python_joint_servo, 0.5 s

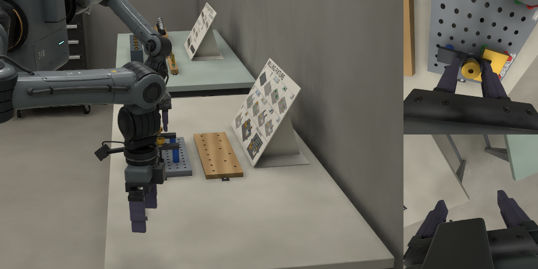R joints 74 67 -85 114 -84 -9 136, 401 -355 200, 0 0 -100, 0 -100 0, 94. L joints 28 92 -70 118 -51 -17 -138, 249 463 87, 0 -1 -100, -93 -37 0, 42. Torso joints 569. Base. Camera 685 -1424 793, -14 92 -35, 99 14 -2
right.servo_j([1.300, 1.174, -1.487, 1.982, -1.459, -0.161, 2.366])
right.gripper.move(0.094)
left.servo_j([0.492, 1.597, -1.219, 2.063, -0.897, -0.292, -2.401])
left.gripper.move(0.042)
torso.move(0.569)
base.move(0.000, 0.000, 0.000)

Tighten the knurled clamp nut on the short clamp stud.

left.servo_j([0.474, 1.594, -1.199, 2.065, -0.902, -0.299, -1.265])
